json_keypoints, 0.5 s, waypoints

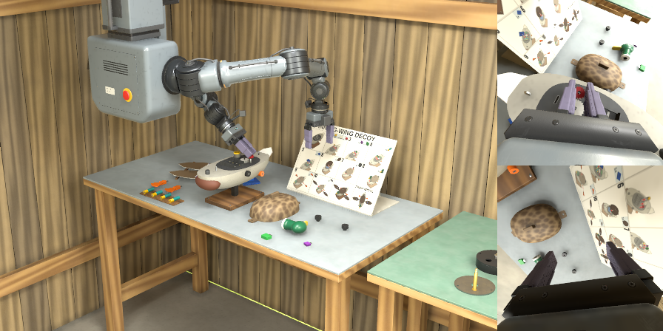R 539 -400 1053, -1 0 -100, 98 -21 -1, 94. L 416 -159 992, 20 -71 -67, -96 -27 0, 20. Base. Camera -1668 -2050 1941, 70 64 -34, 67 -74 -1
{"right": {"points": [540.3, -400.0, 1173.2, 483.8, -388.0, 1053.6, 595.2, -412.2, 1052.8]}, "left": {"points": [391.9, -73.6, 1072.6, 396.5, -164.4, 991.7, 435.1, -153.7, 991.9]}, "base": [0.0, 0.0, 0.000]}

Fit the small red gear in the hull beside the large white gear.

{"right": {"points": [540.2, -400.1, 1173.0, 483.6, -388.1, 1053.4, 595.0, -412.3, 1052.6]}, "left": {"points": [391.9, -73.8, 1058.3, 406.1, -161.9, 977.5, 425.4, -156.6, 977.6]}}
